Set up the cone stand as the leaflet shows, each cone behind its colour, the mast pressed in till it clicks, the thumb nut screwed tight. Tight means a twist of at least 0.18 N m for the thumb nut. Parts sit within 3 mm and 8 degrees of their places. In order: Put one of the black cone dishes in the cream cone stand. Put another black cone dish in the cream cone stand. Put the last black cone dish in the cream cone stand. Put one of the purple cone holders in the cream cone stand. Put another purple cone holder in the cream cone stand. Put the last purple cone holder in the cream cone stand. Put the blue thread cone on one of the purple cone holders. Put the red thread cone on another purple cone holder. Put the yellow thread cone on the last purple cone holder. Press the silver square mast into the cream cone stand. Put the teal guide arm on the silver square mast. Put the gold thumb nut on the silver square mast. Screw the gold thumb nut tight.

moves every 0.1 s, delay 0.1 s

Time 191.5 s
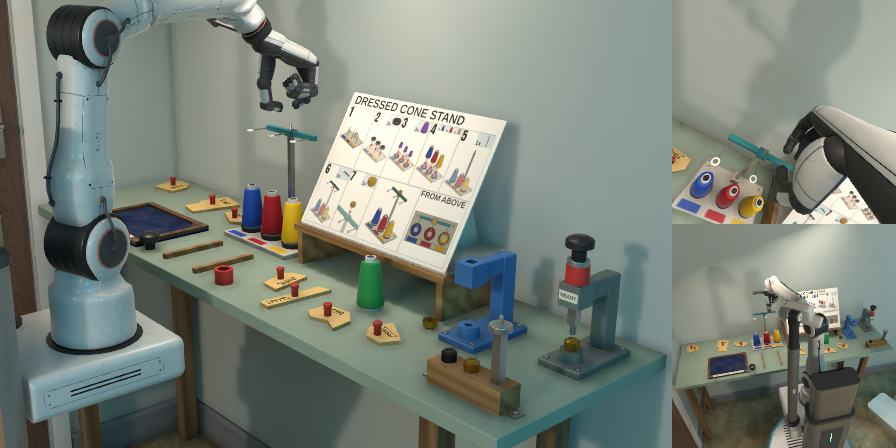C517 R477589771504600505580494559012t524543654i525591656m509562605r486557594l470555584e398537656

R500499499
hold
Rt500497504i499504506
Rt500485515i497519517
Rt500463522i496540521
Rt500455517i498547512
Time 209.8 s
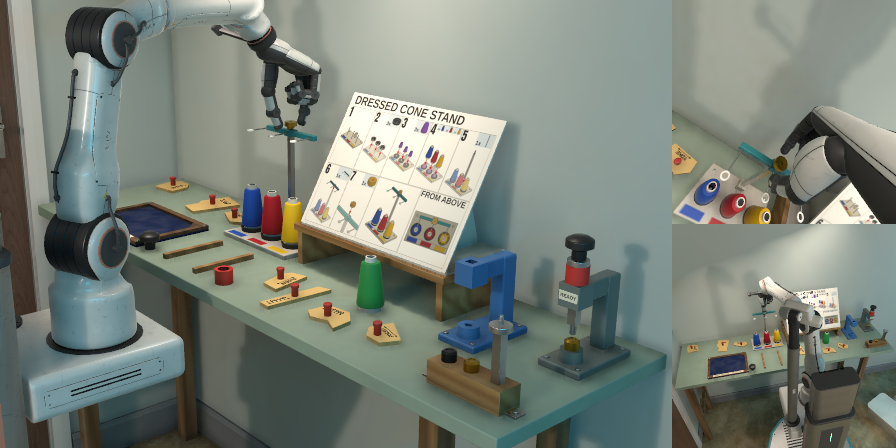C517 R477596780502600501577498564024t521535676i521600678m509562600r486557590l470556583e403539665

R497500486r500500503
R497499485m500500503r500500503
R497499483i500496499m500500503
R494499484i500493498
R489499487i501491498
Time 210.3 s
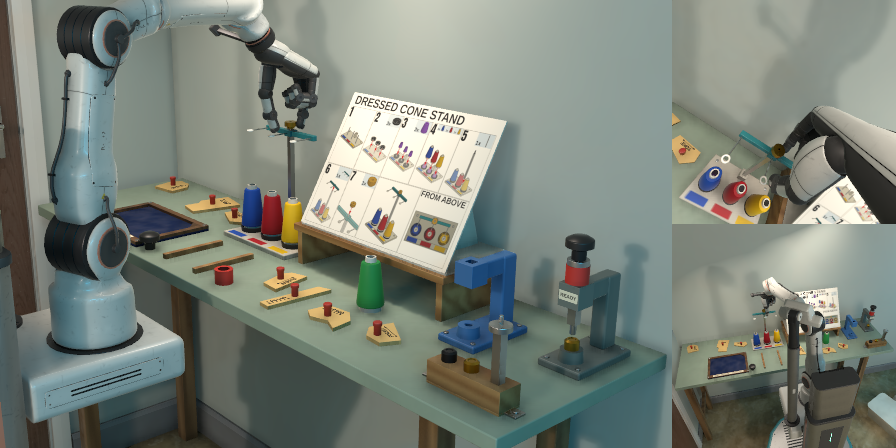C517 R476596773500600500577500564027t521535676i520604679m509561605r486557594l470556584e401538660

R484499493i502490498
R482499499i502490499
R483499506
R485501513
R492501516i500502501
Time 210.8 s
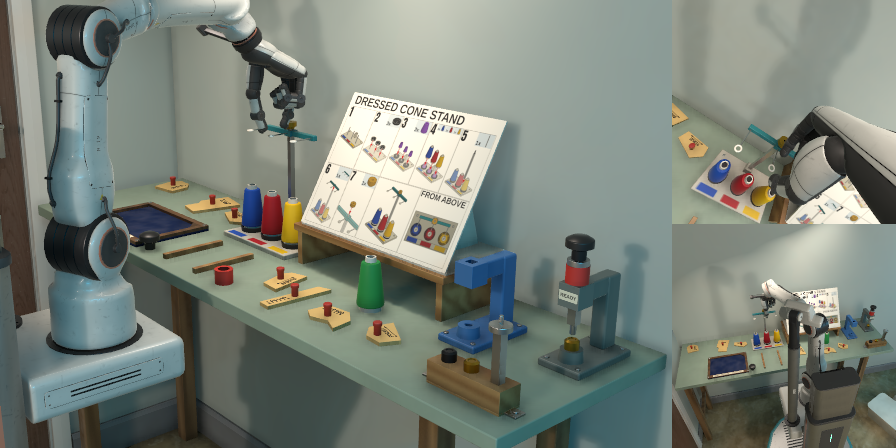C517 R468595772500600500577500563020t521535676i522592677m509561605r486557594l470556584e398537656

R499501516i500505501
R506500514i500506501
R511500510i499508501
R515500504i499508502
R517500499i498509502
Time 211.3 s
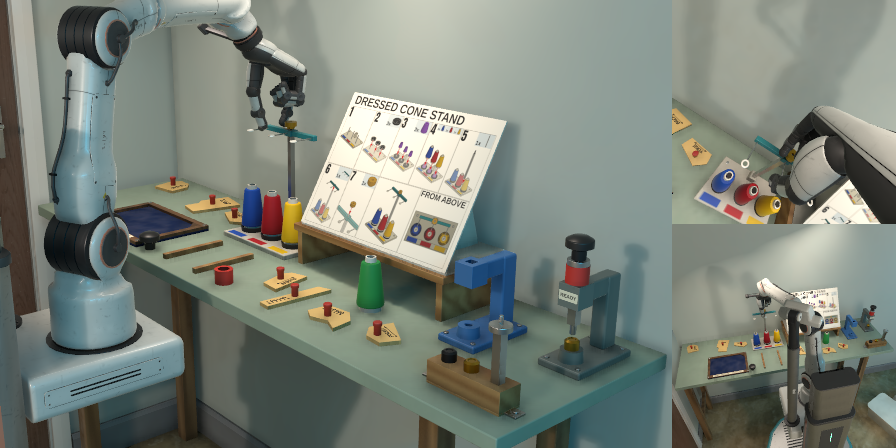C517 R470596780500600500576501565021t521535676i523593677m509562606r486557594l470556584e401538663

R517499492i497509502
R515500485i497505500
R508500483i498499499
R501499483i499496499
R494498485i500495499
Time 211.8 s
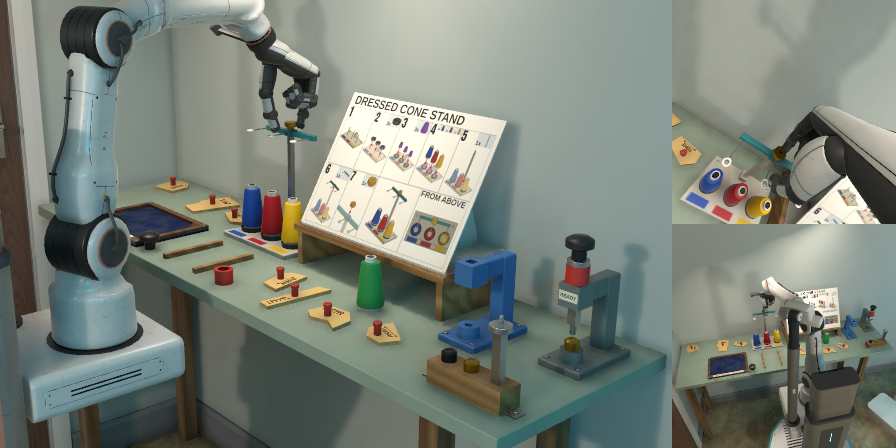C517 R476596774500600500577500564027t521535676i520605679m509562606r486557594l470556584e401538660

R489499488i501493499
R485499493i501492499
R483499499i502490499
R482499506i502489499
R485500513
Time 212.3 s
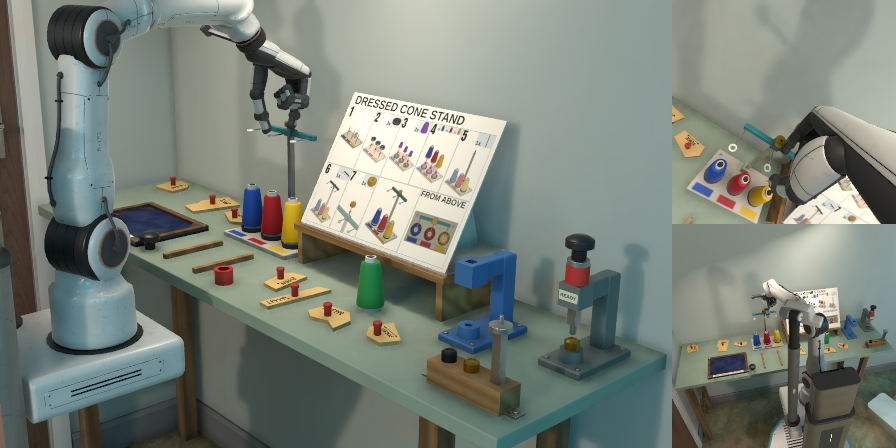C517 R471596770501600500578500563024t521535676i520599678m509561605r486557594l470556584e398537656

R490500518
R498501517
R506501514i500505501
R511500511i500506501
R515500505i499508501
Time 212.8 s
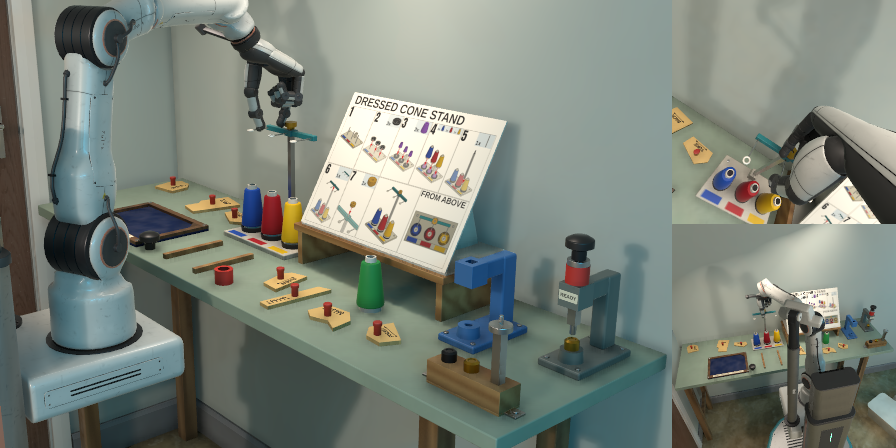C517 R468596779500600500577500564019t521535676i523591677m509561605r486557594l470556584e400538662

R517500499i498510501
R517499492i497510501
R516499485i497509501
R509500482
R501499482i499497500
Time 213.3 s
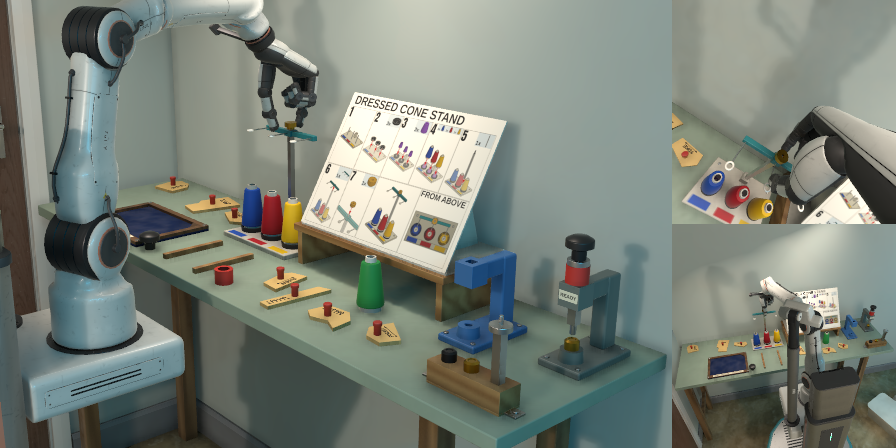C517 R475596777500600500576500565027t521535676i521605678m509562606r486557594l470556584e402538663

R494499484i500495500
R489499488i500493500
R486499494i501492499
R483499499i501490499
R482499506i502488499
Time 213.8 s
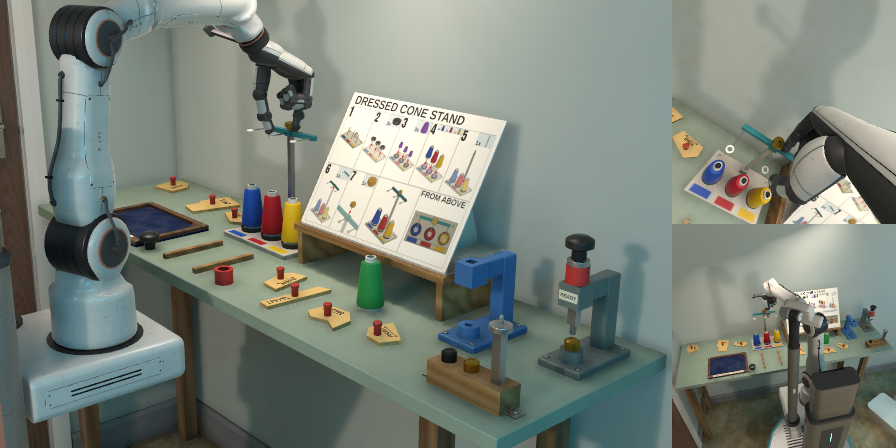C517 R472596771500600500577500564025t521535676i520602678m509561605r486557594l470556584e398537656

R484500513
R491501518i501499500
R499501516i500503500
R502500510i500505500
Ri499507501
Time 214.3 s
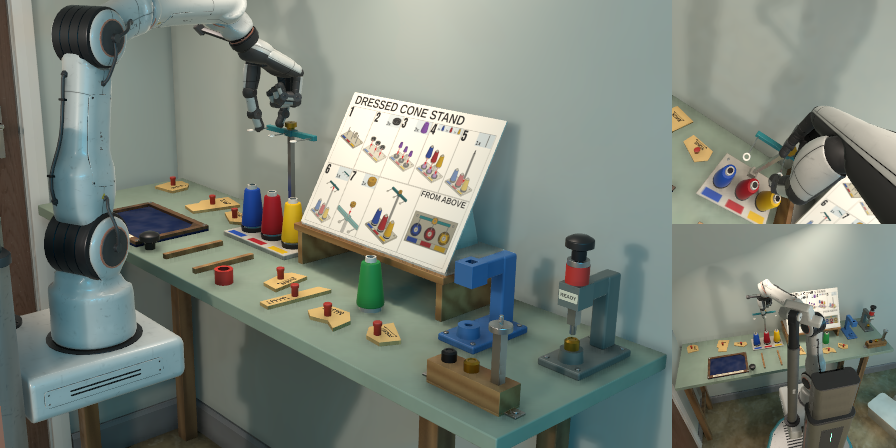C517 R467596777500600500577500564020t521535676i522591677m509561606r486557594l470556584e399538659

Ri499507501
R501499499i499508501
hold
R506499502i498509501
R511499505
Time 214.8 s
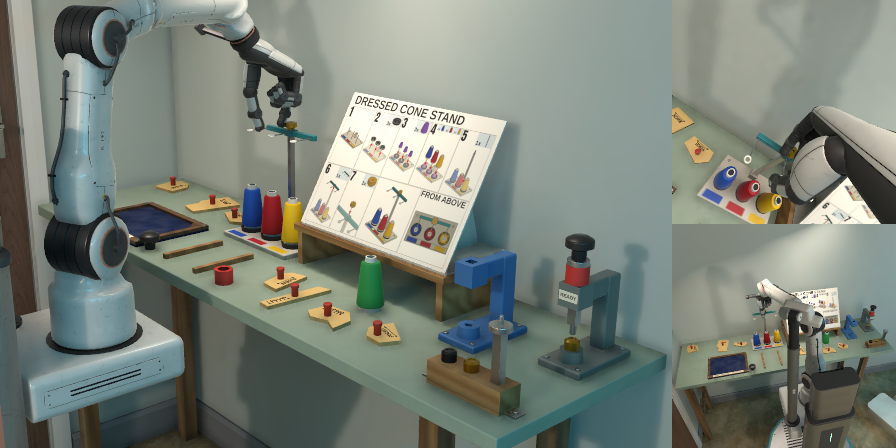C517 R467596778500600500577500564022t521535676i522595677m509562606r486557594l470556584e400538660

R516499503i498509501
R518500498i498508501
R517499491
R513499487
R506499485i499497500
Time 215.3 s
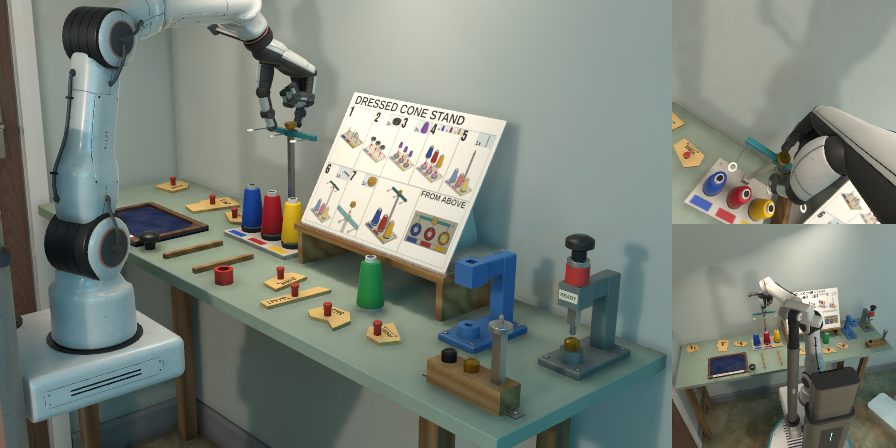C517 R475596777500600500577500564027t521535676i521606679m509562606r486557594l470556584e402538663

R500499484i499495500
R494498485i500494500
R489499487i500492500
R486499493i501491499
R483499499i502488499
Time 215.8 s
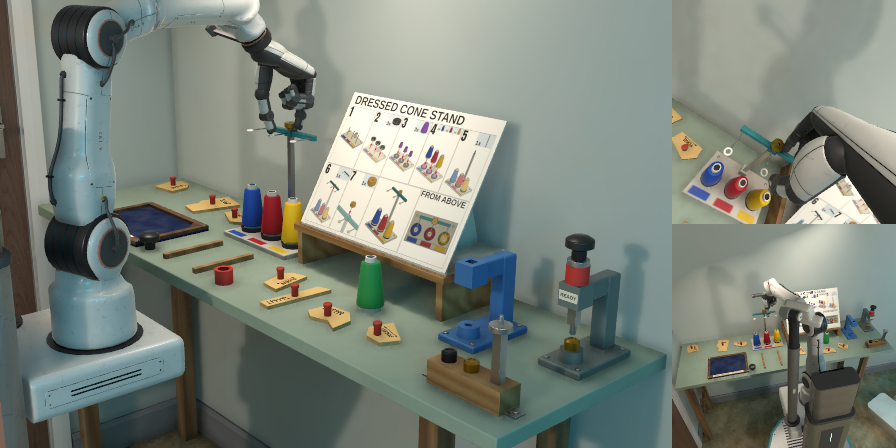C517 R473596771500600500577500564028t521535676i519606679m509561605r486557594l470556584e399537657

R483499506i502488498
R484500513
R490500518
R498501517i500503500
R505500514i500504501
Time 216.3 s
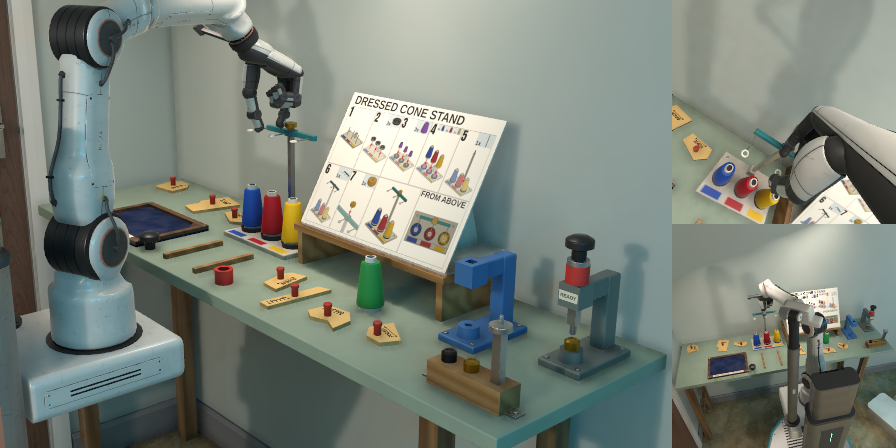C517 R467596777500600500577500564020t521535676i522591677m509561605r486557594l470556584e399538659

R511500510i500507501
R515499504i499508501
R517499499i498509502
R517499492i497510502
R517499485i497509501
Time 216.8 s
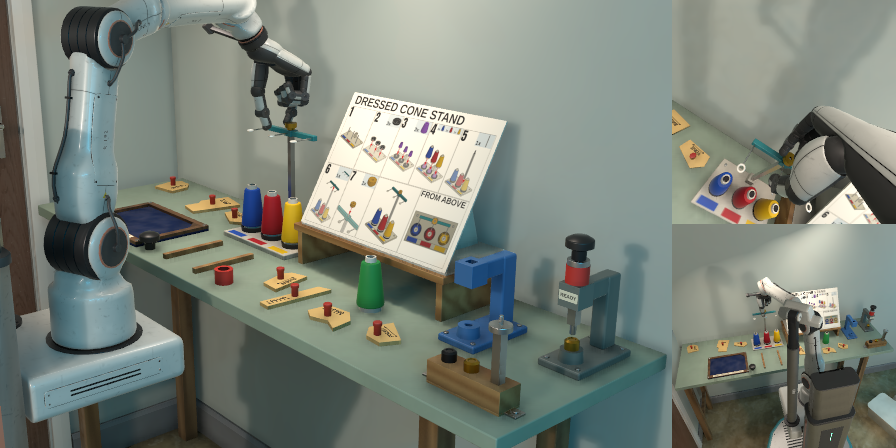C517 R473596780500600500576500565025t521535676i522602679m509562606r486557594l470556584e402538664

R509500482
R500499482i499497499
R494499484i499496500
R489499488i500493500
R485499494i501492499
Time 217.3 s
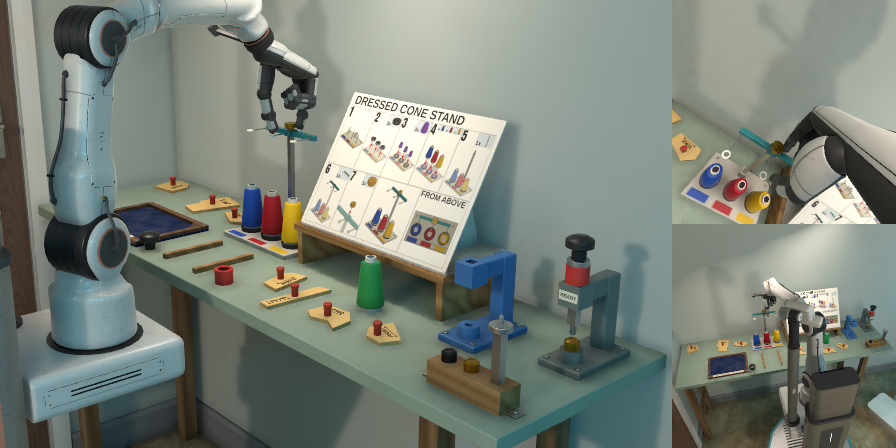C517 R475596772500600500577500564027t521535676i519606679m509561606r486557594l470556584e400538659

R483499499i502489499
R486499502i502488498
hold
Ri501497500
Ri501501501
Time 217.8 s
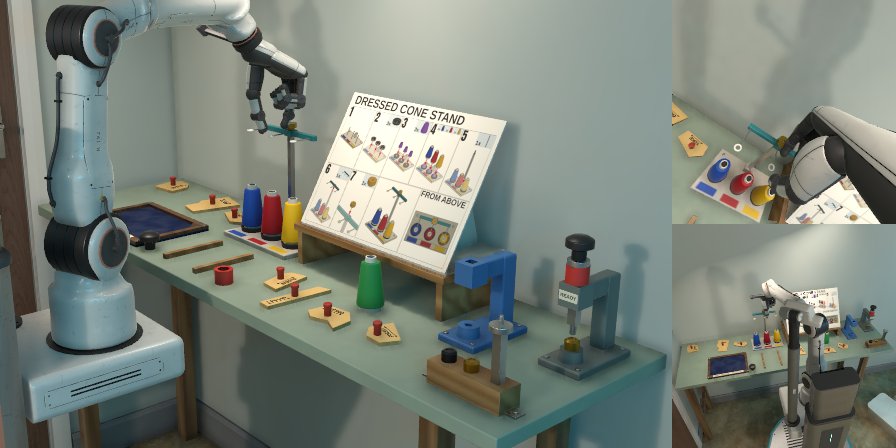C517 R469596771500600500577500563021t521535676i521593677m509561605r486557594l470556584e398537655

Ri500503501
R499500501i500504501
R497500503i499505501
R496500504i499506501
R496501504i499507501
R497501505i499508501
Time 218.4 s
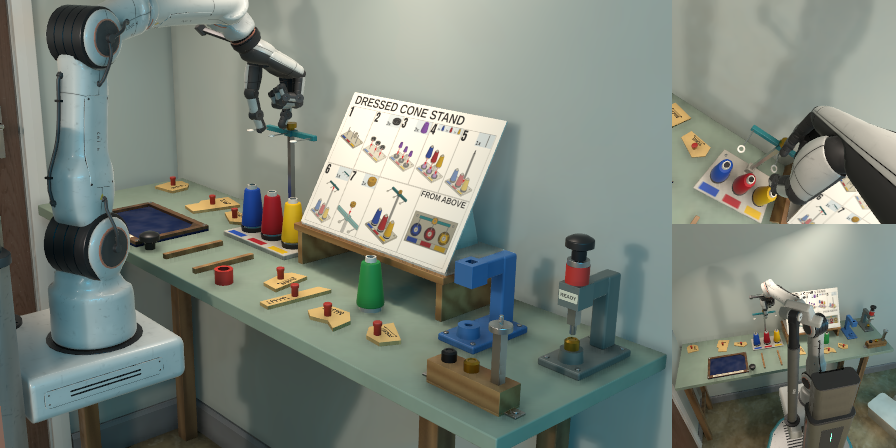C517 R468595772500600500577500564021t521535676i522593678m509561605r486557594l470556584e398537656

R498500506
R499500506i499509501
R500500506
R502500506i499510501
R503500506i499511501
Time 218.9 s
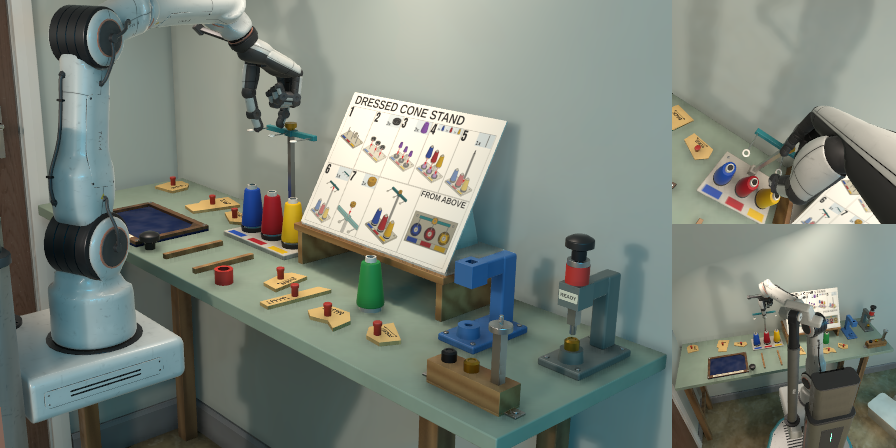C517 R466596775500600500577500564021t521535676i522594677m509562606r486557594l470556584e398537658

R504500505i499512501
R505500504i499513501
R506500503
R507500503i498508501
R507500502
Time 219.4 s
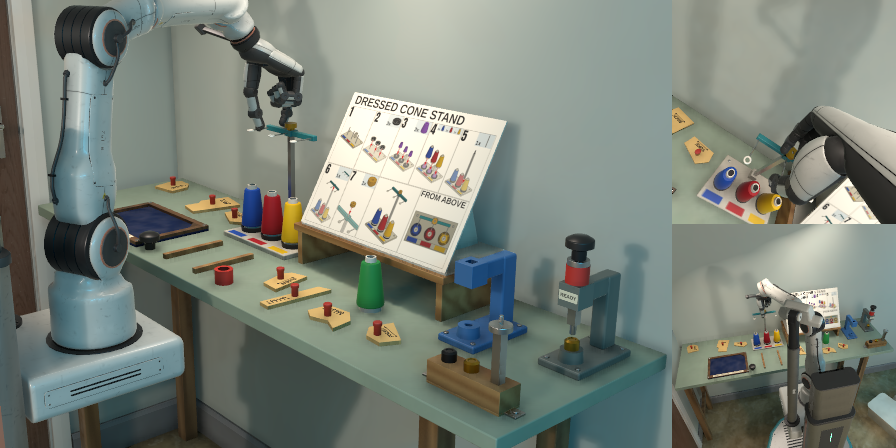C517 R467596778500600500576500565025t521535676i522601678m509562606r486557594l470556584e400538661

R507500501i498504501
R507499500i498501500
R507499499i498499500
R507499498i499497500
R507499497i499496500
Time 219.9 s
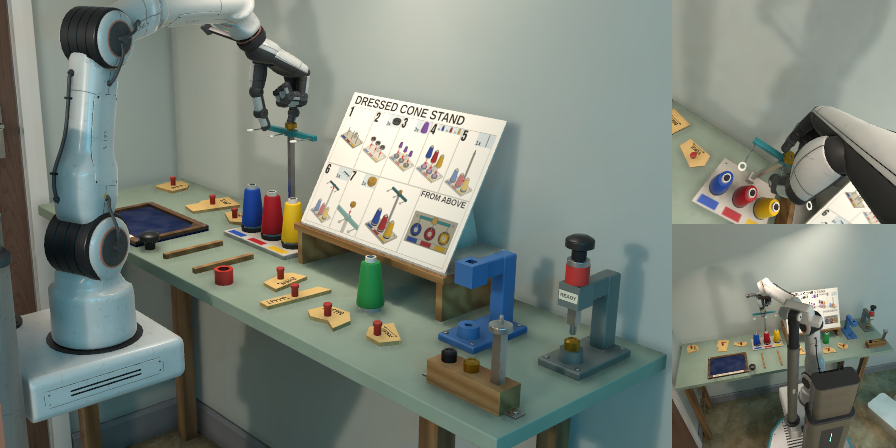C517 R470596780500600500576500565027t521535676i521605679m509562606r486557594l470556584e401538663

R507499496i499495500
R507499496i500495499
R506499495i500494499
R505499494i500493499
R504498493i500493499
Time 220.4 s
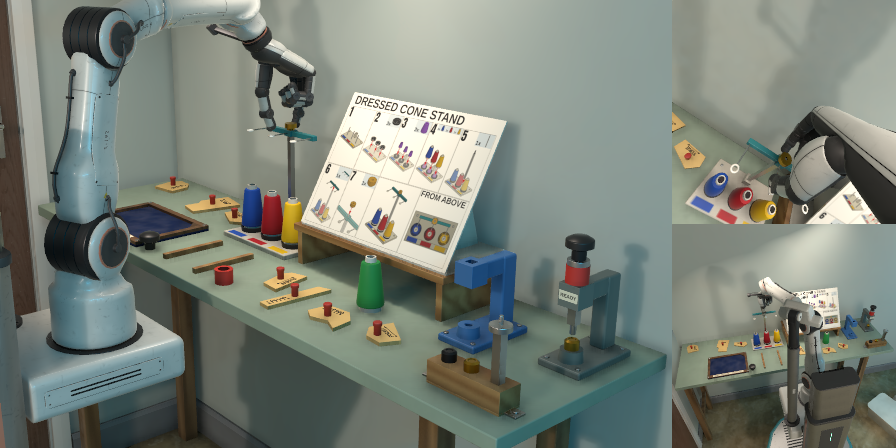C517 R474596779500600500576500565026t521535676i521603679m509561605r486557594l470556584e402538664

R504498492i500492498
R503499492i500491498
R502499492i501490498
R501498491i501490498
R499498491i501489498
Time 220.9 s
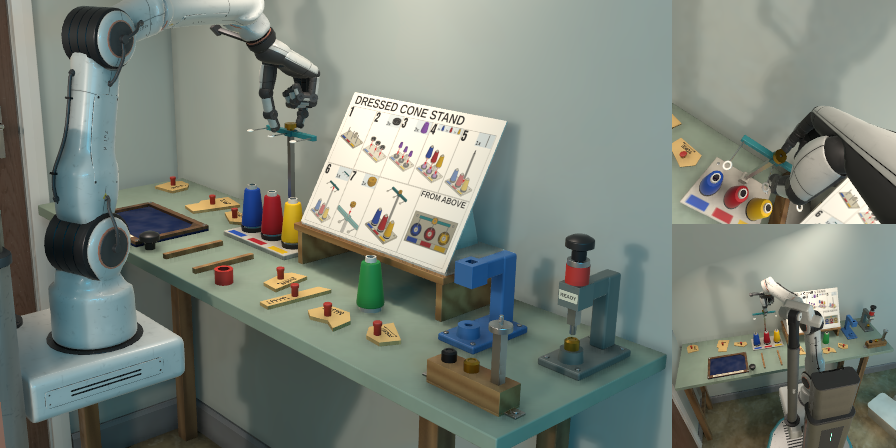C517 R476596777500600500577500564025t521535676i520602678m509561605r486557594l470556584e402538662

R498499492
R497499492i502488499
R496499492
R495499493i502488498
R494499494i502487498
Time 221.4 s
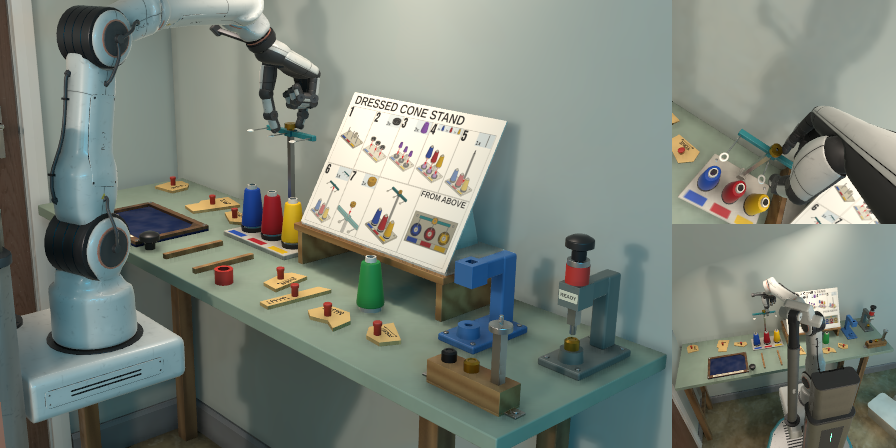C517 R476596773500600500577500564025t521535676i521601679m509561605r486557594l470556584e400538660

R493499495
R492499496
R493499497i501497499
R493499498i500501500
R493499498i500503500
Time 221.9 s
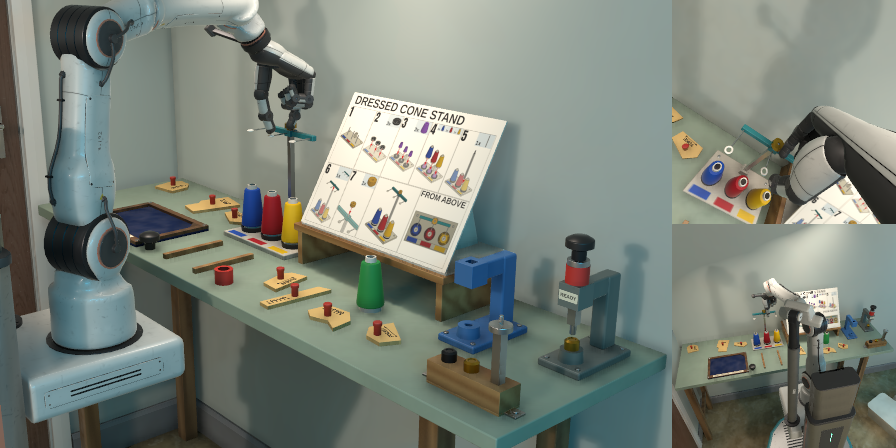C517 R473596771500600500577500564019t521535676i522589677m509561605r486557594l470556584e399537657

R494500499i500505501
R495500500i500506501
R494500501i499507501
R494500502i499508501
R494500503i499508501
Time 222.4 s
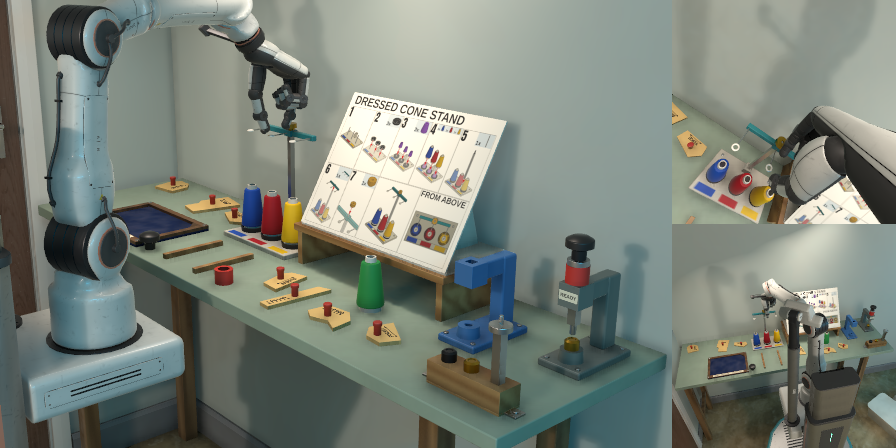C517 R470596771500600500577500564020t521535676i522592677m509562606r486557594l470556584e398537656

R495500504i500508501
R495500505i500508502
R497501506i500509502
R498501506
R499501506i499509501
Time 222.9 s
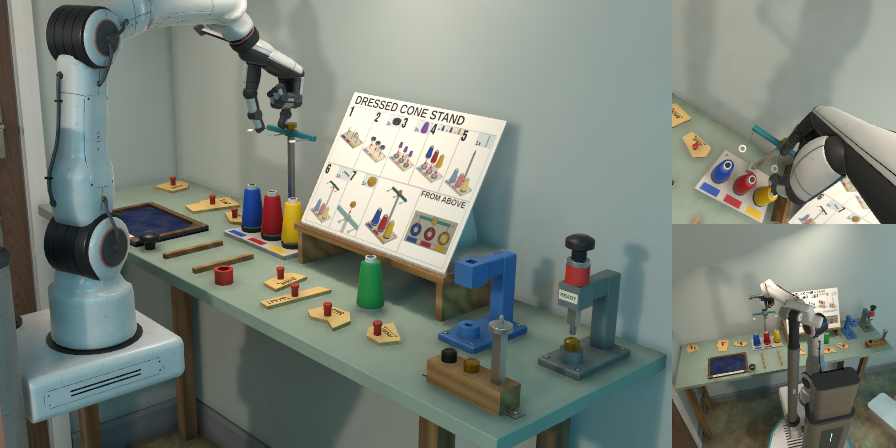C517 R467595773500600500577500564022t521535676i522595678m509562606r486557594l470556584e398537657

R499501507i499510501
R501501507i499511501
R502500506
R503499505i499512502
R504499505i498513502
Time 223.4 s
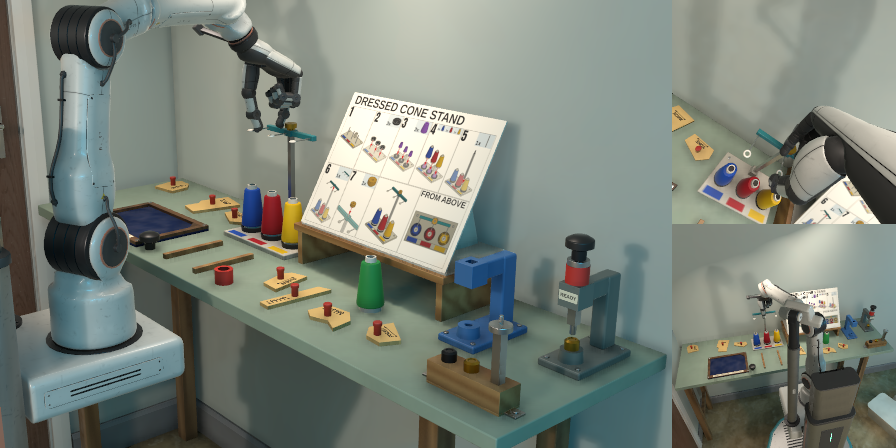C517 R466596776500600500577500564022t521535676i522595677m509562606r486557594l470556584e399538659

R506499505
R507499505i498514502
R508499505i498515502
R509500503i498512501
R509500501
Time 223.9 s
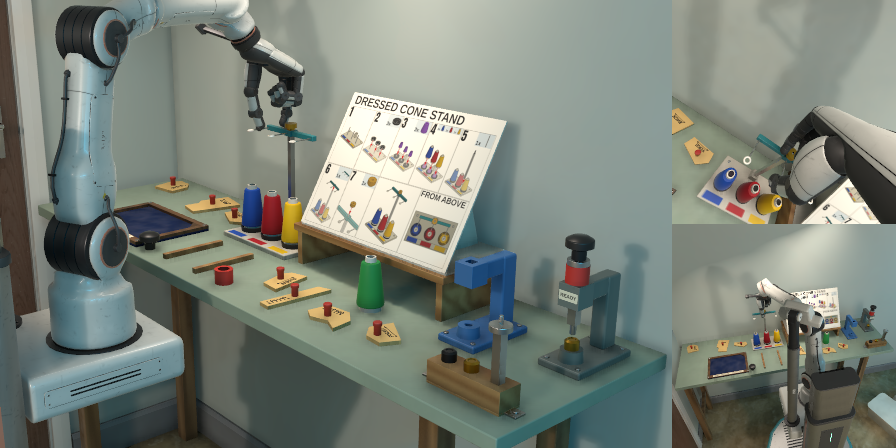C517 R467596779500600500576501564024t521535676i522600679m509562606r486557594l470556584e400538661

R508499499i498502500
R506499499i499497499
R505499499i501491499
R505499498i501489499
R506498497i501490499
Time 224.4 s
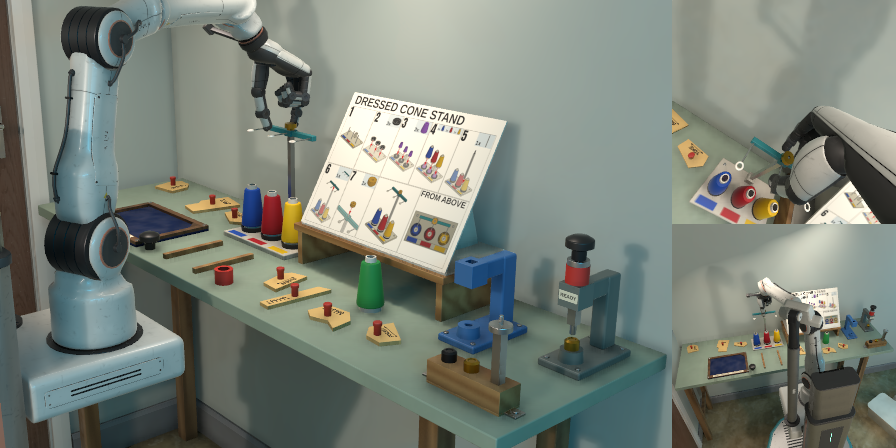C517 R471596780500600500577500564028t521535676i520607679m509561606r486557594l470556584e402538663

R506499496i501490498
R506499494i500491498
R505498493i500491498
R500499498500500500500
R498499499i499491499
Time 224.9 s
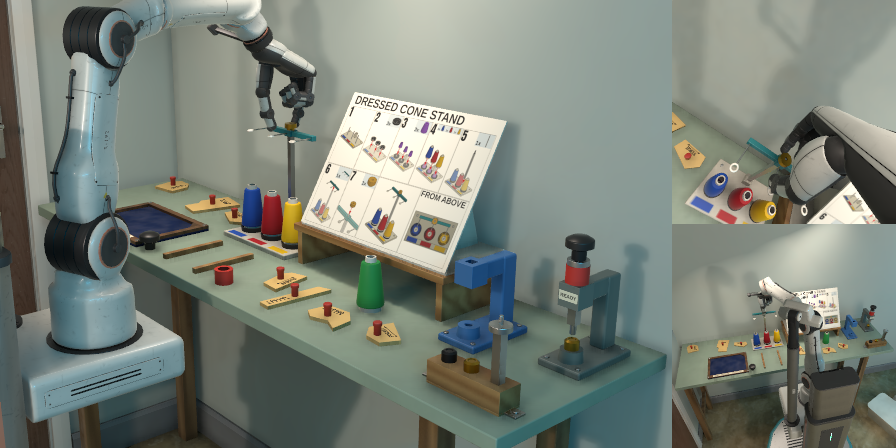C517 R474596779500600500576500565025t521535676i522601678m509561606r486557594l470556584e402538664

Ri500490499
hold
Ri500489498
hold
Rt500498500i501490498
R501499500500500500500i501491498
R505499505500499500500
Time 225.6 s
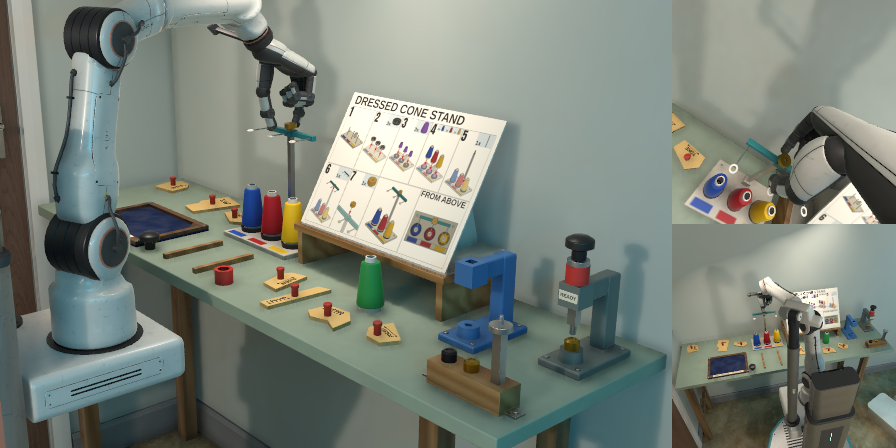C517 R474596780500600500576500565025t521534676i521600678m509561605r486557594l470556584e402539664

R506499506500492500500i501492498
R505499502500484500500i501496499
R504499498501479500500i500504501
R503499497501476500500i499507501
R503500496501476500500i499507501
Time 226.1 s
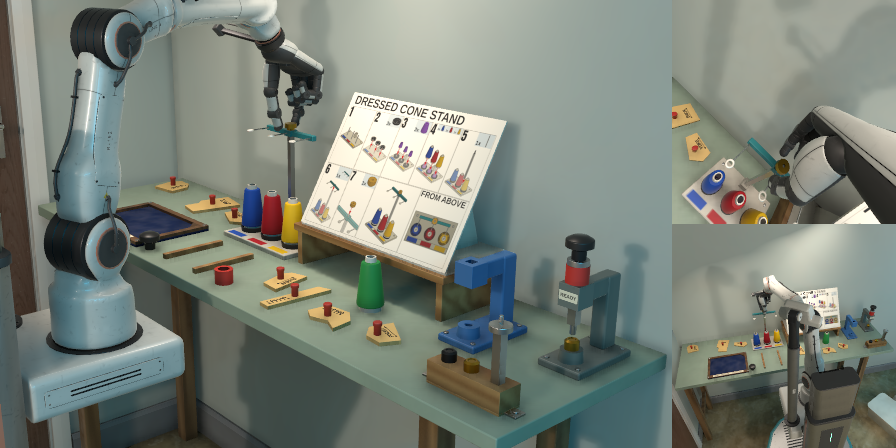C517 R477596782500600499554500584024t521533676i522596677m509562606r486557594l470556584e405539666

R502500496501477501500
R502499497501481501500
R502499498501487501500
R501500498501493501500
hold
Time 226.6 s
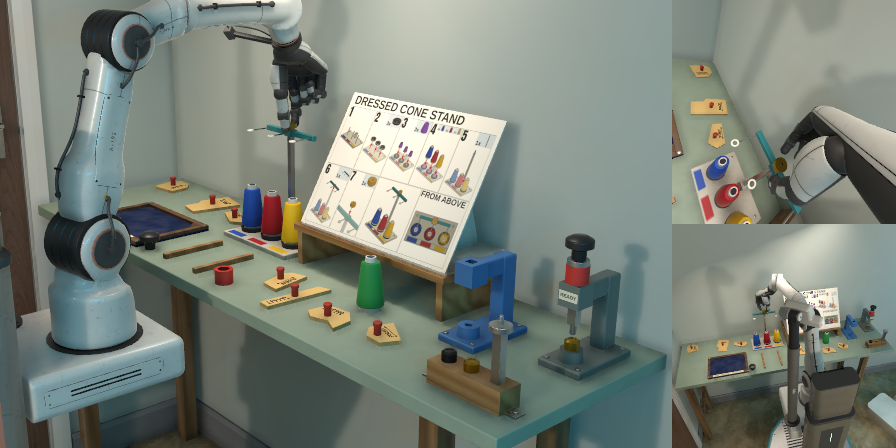C517 R478596781500600500526500596026t521533676i521600678m509562606r486557594l470556584e409540668

R500498498500499500500
hold
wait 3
R499500499
R498500499
hold
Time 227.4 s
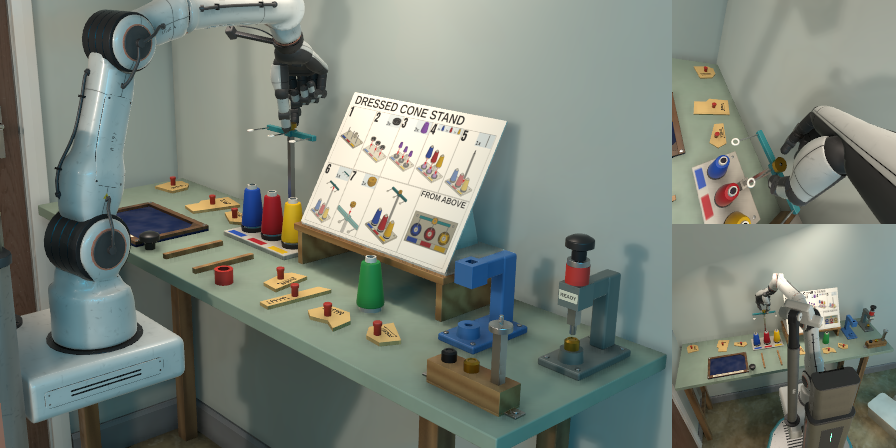C517 R478596781500600500525500597026t521533676i521600678m509562606r486557594l470556584e409540668

hold
R501498498500501500500
Rt500503500i500499500
R501498498t500505500i500496500
Rt500505500
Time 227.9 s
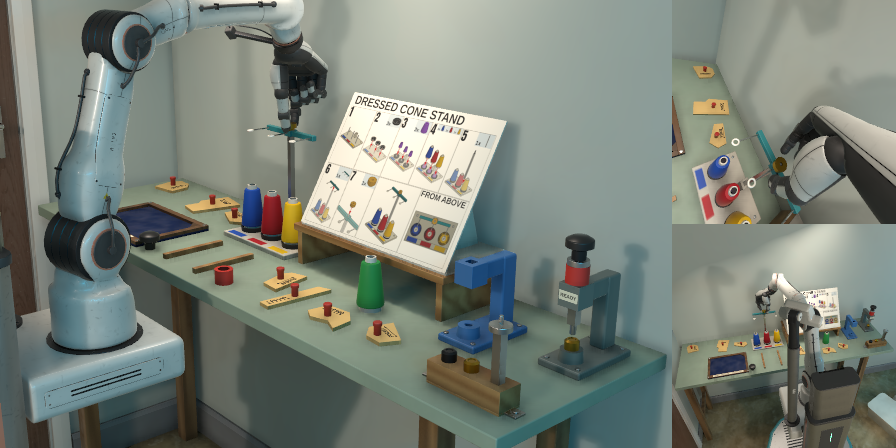C517 R478596781500600500526500597024t521535676i522599678m509562606r486557594l470556584e409540668

Rt500504500i500496500
Rt500504500i500496500
hold
Rt500504500i500496500
Rt500504500i500496500
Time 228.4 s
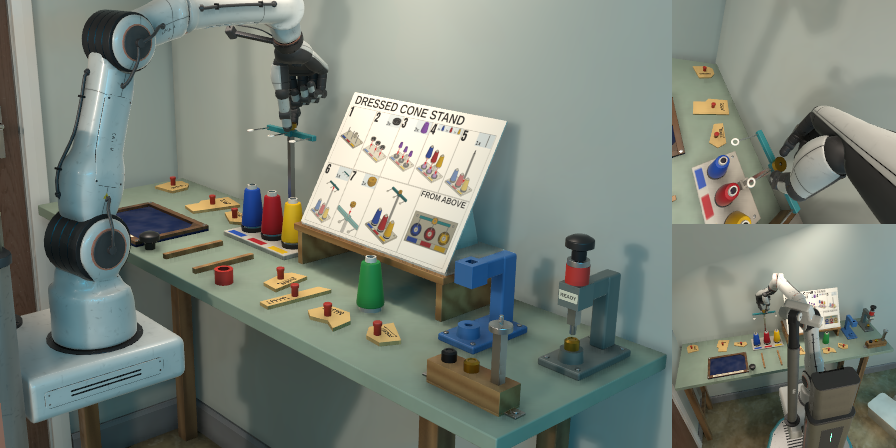C517 R478596781500600500526500596015t521541676i522594678m509561606r486557594l470556584e409540668

Ri500496500
Rt500498500i500496500
Rt500498500i500496500
Ri500495500
Rt500505499i500497499m500500499r500500499
Rt501511498i501492498m500500496r500500496l500500497
Rt501516496i502487495m500499495l501500496
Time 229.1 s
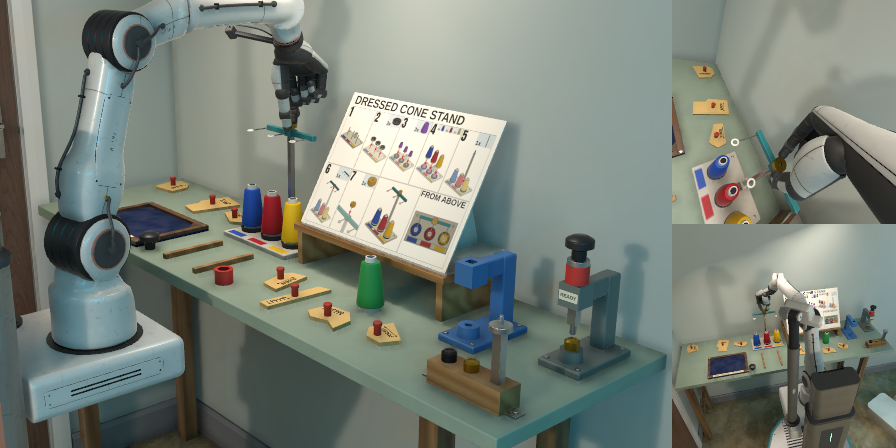C517 R478596781500600500526500597012t521542677i522588678m509561605r486557594l470556584e409540668

Rm500500495r500500496l501501496
Rt501515496i502486495m500500495r500500496l501501496
Ri502486496m500500495r500500496
Rm500500496r500501496l500501497
Rt502515496m500500496r500501496l500501497
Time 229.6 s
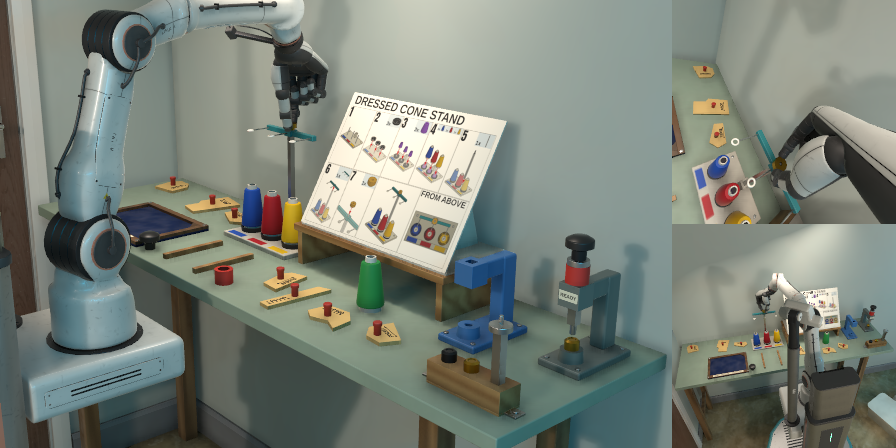C517 R478596781500600500526500597009t521544676i522587677m510562597r486557586l470557578e409540668

Rm500500496r500501496l500501497
Rt502519494i503482494m500500496r499501497l500501497
Rt504532489i506469488m500501497r499502498
R499499499500501500500t505542483i508460482m499502498l500501499
R499499499500506500500t505542483i506459481m499502498r500502498
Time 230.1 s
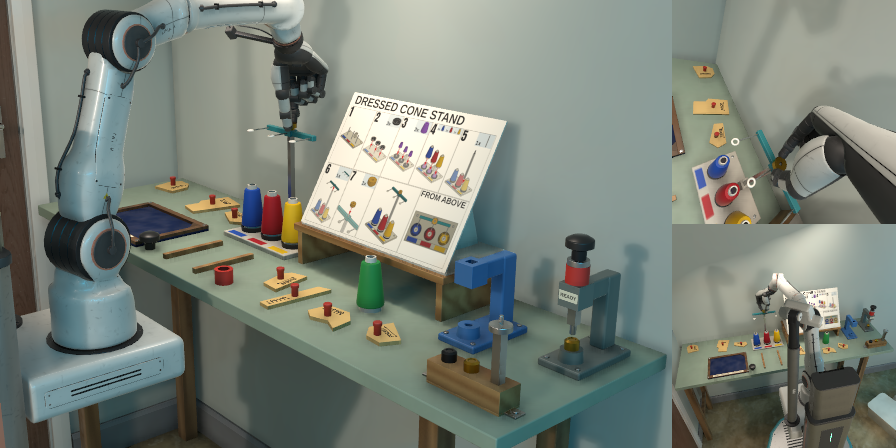C517 R478596781500600500526500596008t521545676i525586678m510562591r486559581l469559574e409540668

R499499499500510500500l500501499
R500498498500512499500t507543482
R500499498500513499500r499501499
R500499499500513499500
R500498499500513499500
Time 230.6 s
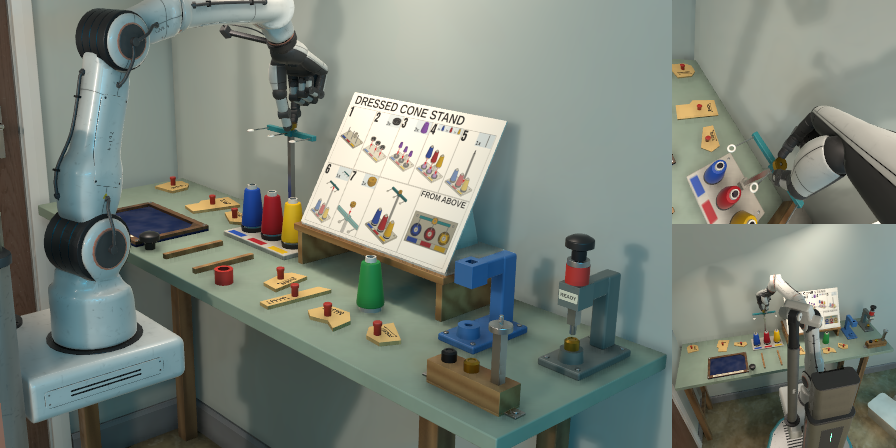C517 R478596781500600500543500590008t517545676i524586678m509564590r486561580l469560572e407539666

R500499498500514500500t512543482
R500499498500514500500
R501499498500513499500
R501499498500512499500
R501498498499510499500t515543482i505461482
